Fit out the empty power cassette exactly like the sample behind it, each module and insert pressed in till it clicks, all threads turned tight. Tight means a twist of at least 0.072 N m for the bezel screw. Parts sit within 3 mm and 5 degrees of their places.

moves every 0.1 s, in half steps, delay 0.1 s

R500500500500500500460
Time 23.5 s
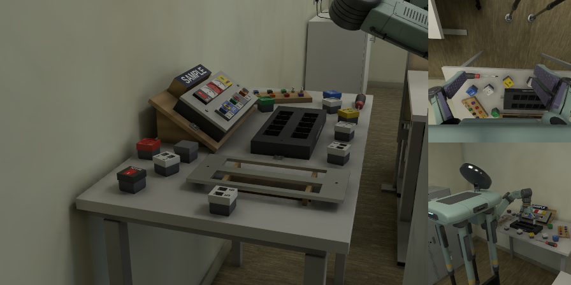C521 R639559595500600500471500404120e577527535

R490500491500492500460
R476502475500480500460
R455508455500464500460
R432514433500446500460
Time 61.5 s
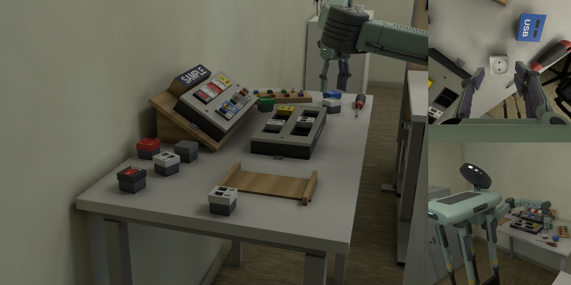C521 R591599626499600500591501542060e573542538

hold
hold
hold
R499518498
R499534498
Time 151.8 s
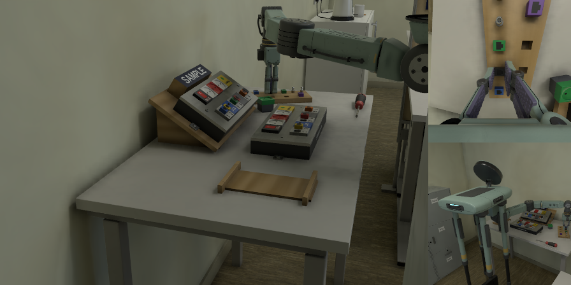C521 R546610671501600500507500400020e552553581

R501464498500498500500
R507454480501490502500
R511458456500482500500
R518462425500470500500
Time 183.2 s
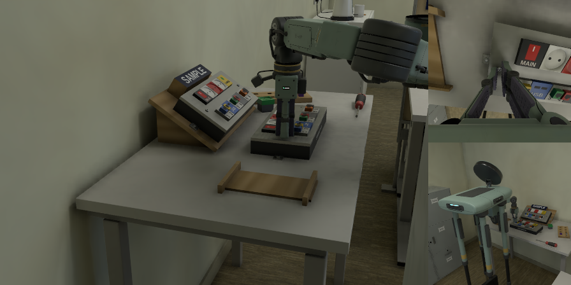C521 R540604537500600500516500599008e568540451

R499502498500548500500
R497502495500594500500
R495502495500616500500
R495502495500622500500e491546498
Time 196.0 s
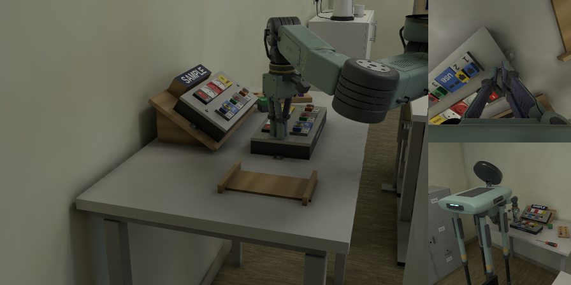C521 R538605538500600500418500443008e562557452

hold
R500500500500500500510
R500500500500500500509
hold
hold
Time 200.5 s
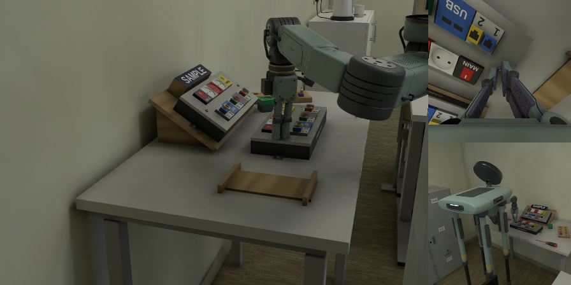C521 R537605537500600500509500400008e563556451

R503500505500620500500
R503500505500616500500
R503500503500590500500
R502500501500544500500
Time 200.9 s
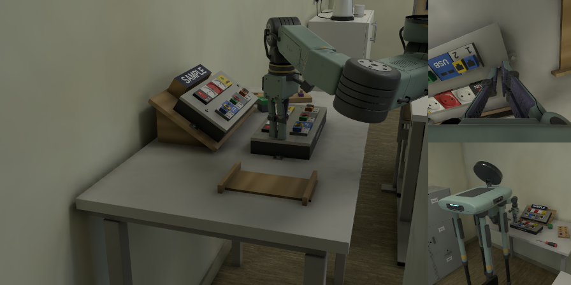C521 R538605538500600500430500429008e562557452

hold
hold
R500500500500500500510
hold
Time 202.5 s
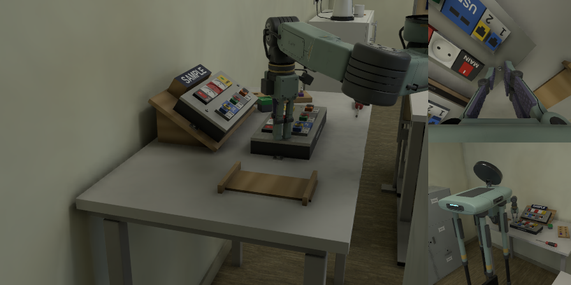C521 R537604536500600500545500410018e565548451

R507500494501376502500
R508498498500380500500
R506498500500378500500
R506500500500378500500
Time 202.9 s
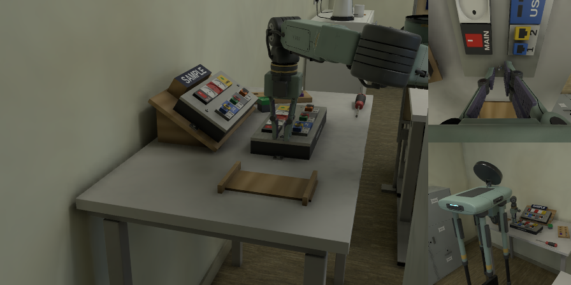C521 R538604535500600500598500478018e568541450

R506500500500380500500
R505500503501380502500
R505502503501380502500e501496502
R505504505502382499500
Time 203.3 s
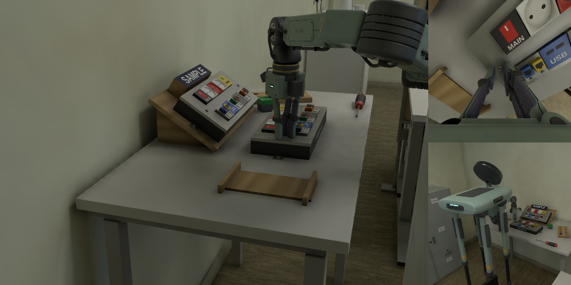C521 R540604536500600499578501562018e571532452

R503504505502394499482e499498502
R501502502500432500500
R500500500500474500500
R500500500e498506499
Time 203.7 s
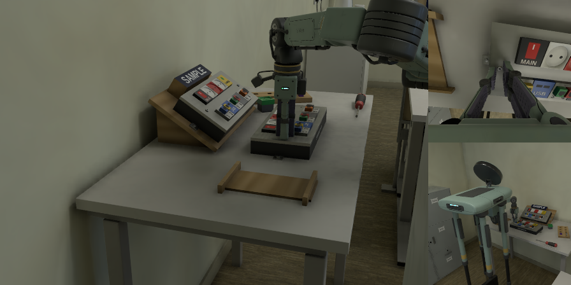C521 R540605537500600500518500598010e570532452

hold
hold
R499500498500508500500
R497500497500546500500
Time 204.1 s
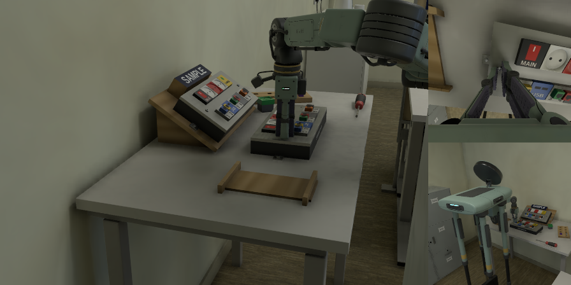C521 R540605537500600500516500599008e570532452

R497500495500590500500
R495500495500614500500
R495500495500622500500
R493500496500622500500
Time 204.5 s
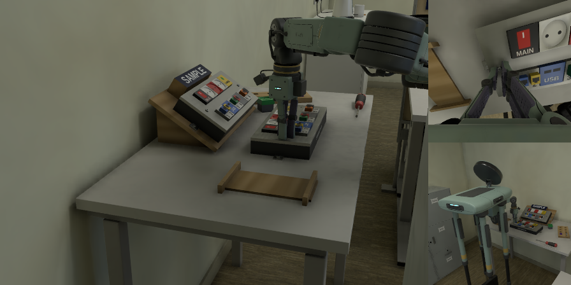C521 R540605536500600500565500576008e569538450

R493500498500622500500
R492500500500624500500
R492500502500622500500
R492500502500620500500
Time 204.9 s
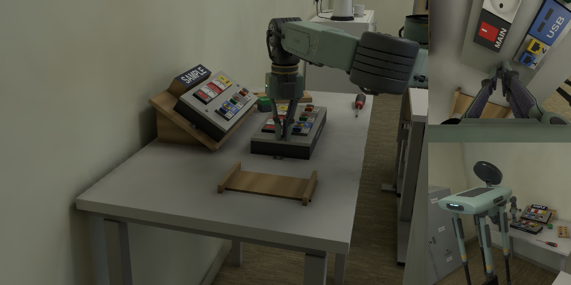C521 R539605535500600500600500497008e567545450

R495500503500622500500
R495500505500624500500
R498500507500620500500
R498500507500624500500
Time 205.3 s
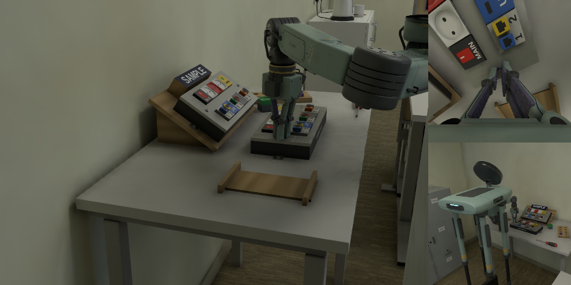C521 R537605536500600500561500421008e565552450

R500500506500622500500
R502500506500622500500e495500505
R503500505499620498500e497492503
R503500505499616498500
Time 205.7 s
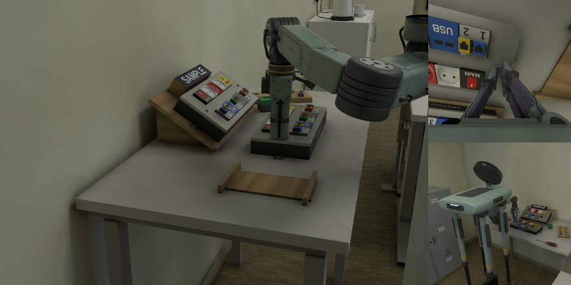C521 R537605537499600500476500403008e563555452

R505500505499606498500
R504500501500566500500
R502500499500524500500
hold
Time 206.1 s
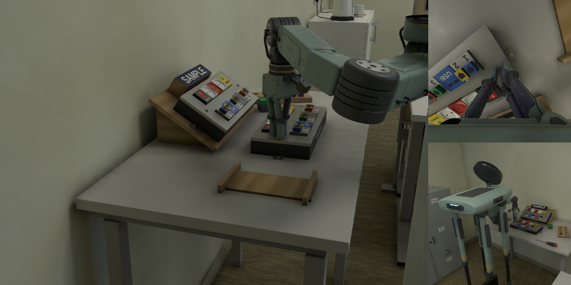C521 R538605538500600500419500442008e562557452

hold
R500500500500500500510
R502500499500500500509
hold
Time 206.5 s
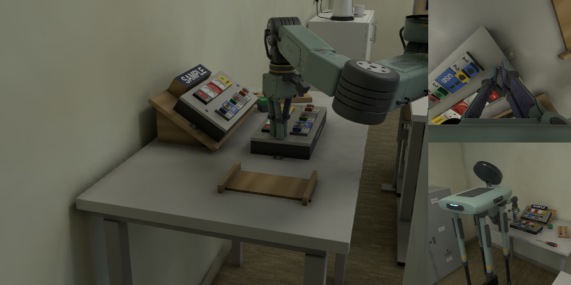C521 R538605538500600500417500444010e562558452

hold
R500502500500492500500
R498500499500452500500
R495500497500410500500
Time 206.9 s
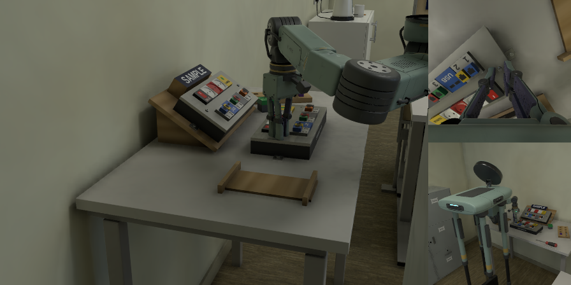C521 R538604538500600500421500439017e562557452

R495498495500388500500
R497498495500380500500
R498498494500378500500
R500498492500380500500
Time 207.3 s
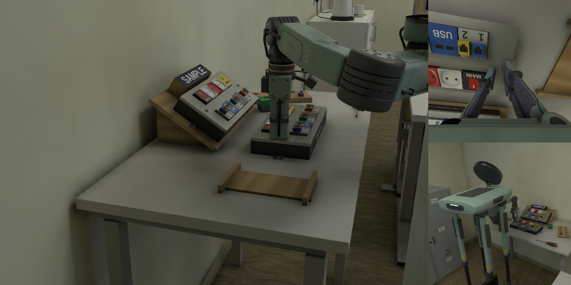C521 R537604537500600500490500400017e563552452

R502500493500376500500
R502500493500376500500
R503500495501380502500
R505500497501378502500
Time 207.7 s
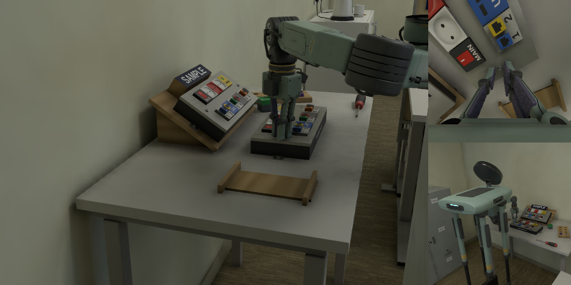C521 R537604536500600499572499431017e566545451

R507500496500380500500
R508500498502378499500
R506500500502380501500
R507500502500380500500
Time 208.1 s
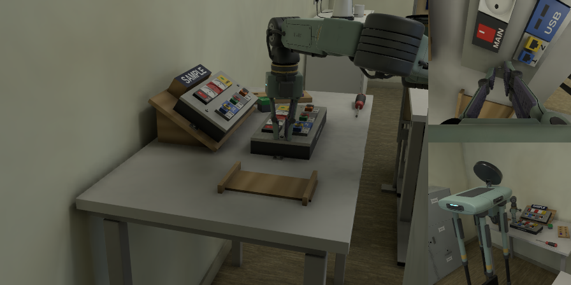C521 R539604535500600500599500512017e569538451

R505500503500378500500e506474507
R505500503500380500500e499498502
R503502505500382500500
R503502505500392500483e494506502
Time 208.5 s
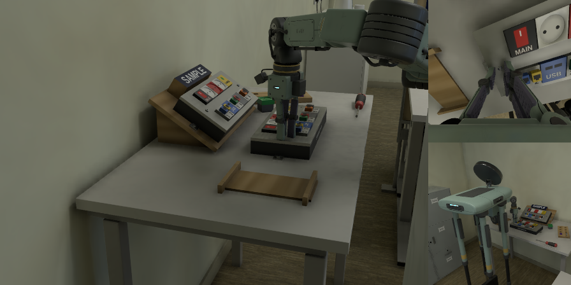C521 R540604536500600500554500584017e570532452

R503502503500432500500e493518498
R501502502500476500500
R500500500500496500500
hold
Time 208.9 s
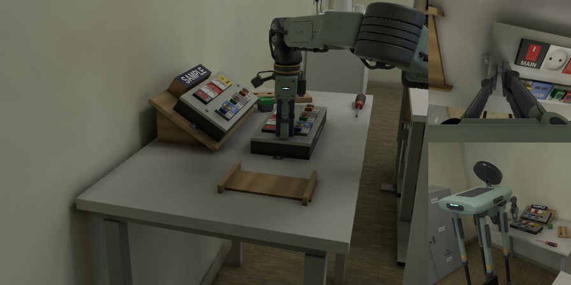C521 R540605537500600500516500599008e569534452

hold
R499500498500508500500
R497500497500546500500
R497500495500588500500
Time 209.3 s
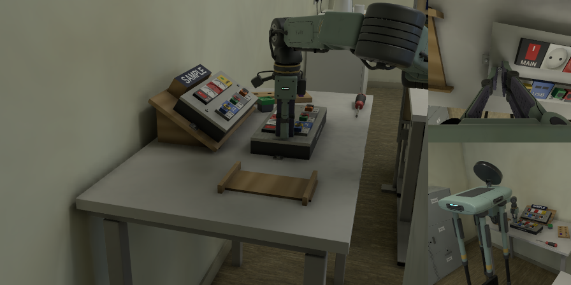C521 R540605537500600500522500598008e570534452

R495500495500614500500
R495500495500622500500
R493500496500620500500
R493500498500620500500
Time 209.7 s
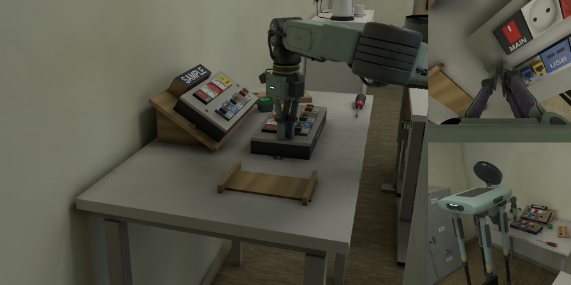C521 R540605536500600500586500551008e568541450

R492500500500624500500
R492500502500620500500
R492500502500624500500
R493500504500620500500e488540501
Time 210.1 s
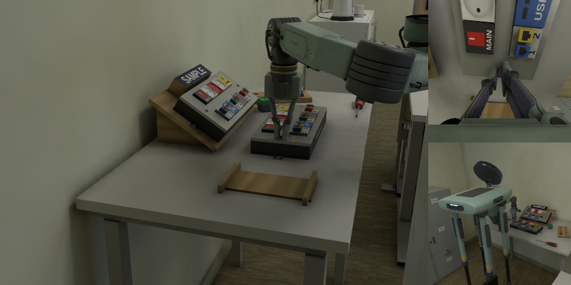C521 R538605535500600500593500464008e566548450

R495500505500620500500e487534505
R495500505502624499500
R498500507502622499500
R500500506500622500500e495492505
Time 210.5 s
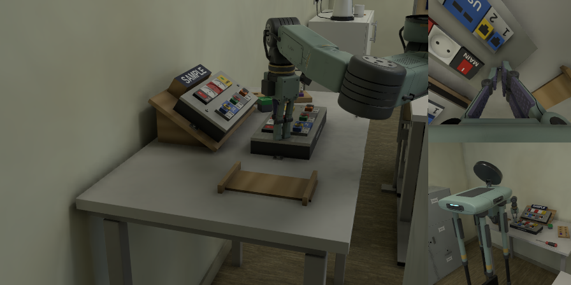C521 R537605536500600500532500405008e564555451

R502500508500622500500
R502500506500620500500e496504501
R503500505500618500500
R505500505500606500500
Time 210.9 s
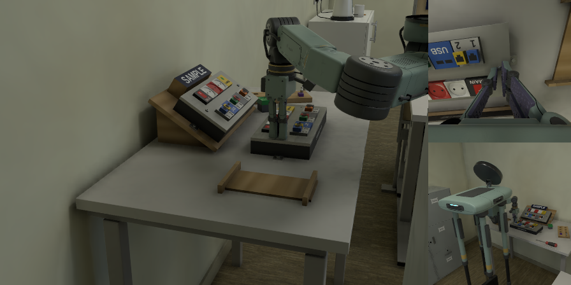C521 R537605538500600500446500416008e563556452

R503500503500566500500
R502500501500526500500
R500500500
hold
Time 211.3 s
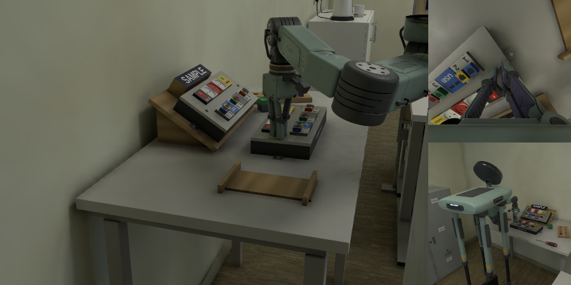C521 R538605538500600500418500443008e562558452

R500500500500500500510
hold
hold
R500502500
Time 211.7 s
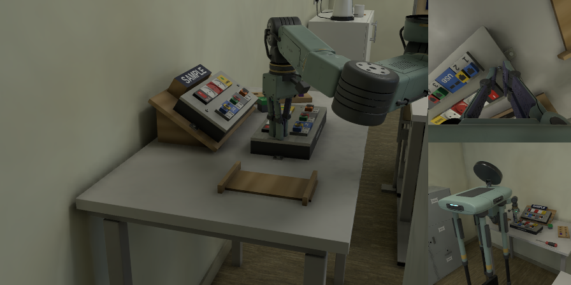C521 R538604538500600500417500444016e562558452

R500502500500492500500
R499500498500456500500
R497498497500418500500
R497498495500394500500
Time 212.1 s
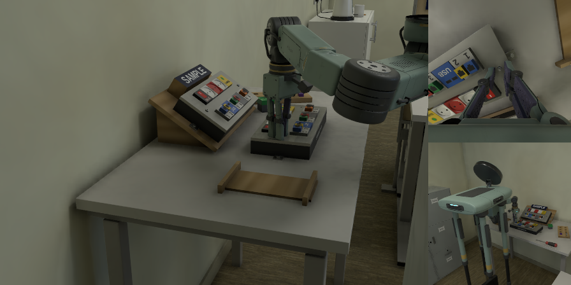C521 R538604538500600500431500427018e562557452

R497500495500384500500
R498500494500378500500
R498500494500378500500
R500498494500378500500
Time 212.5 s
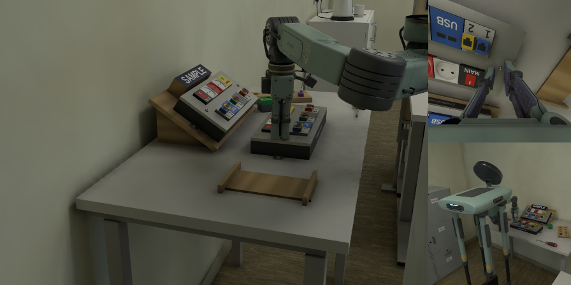C521 R537604537500600499509499400018e564552451

R502500493501376502500
R505500495501376502500
R505502495500380500500
R505502497502392499500
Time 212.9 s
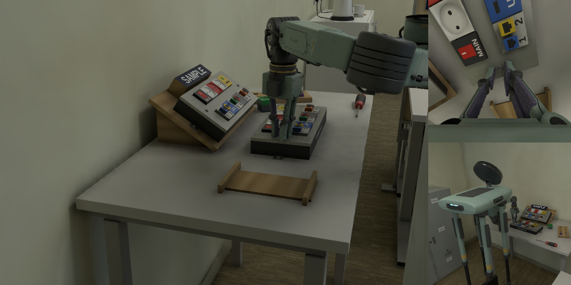C521 R538604536500600499584500445018e566545450

R506502498502406499482
R504502499500442500500
R502502499500478500500
hold
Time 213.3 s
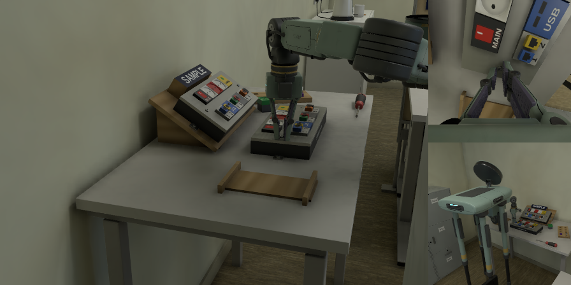C521 R539605535500600500600500497009e569539450

hold
hold
R498500501500508500500
R496500501500542500500
